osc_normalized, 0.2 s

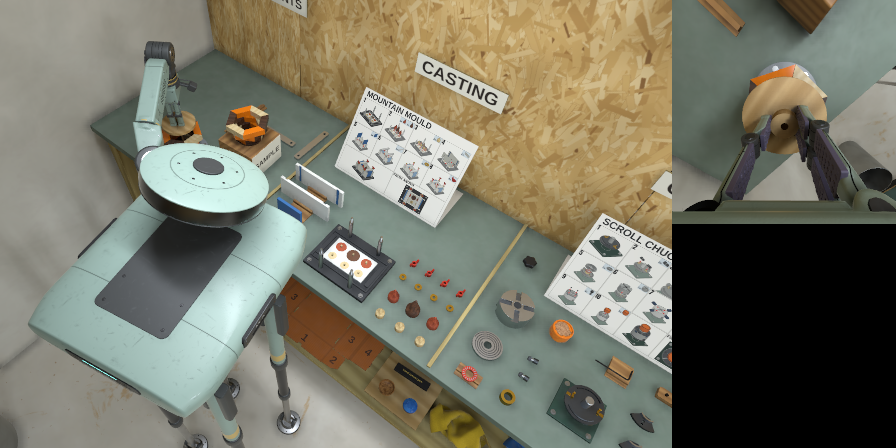R 581 511 161, 0 0 -100, -87 -50 0, 31. Base. Camera -350 -478 1318, 55 23 -81, 44 -90 5

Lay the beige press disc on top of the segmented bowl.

[0.000, -0.001, -0.061, 0.000, 0.000, 0.000, 0.64, 0.000, 0.000, 0.000]
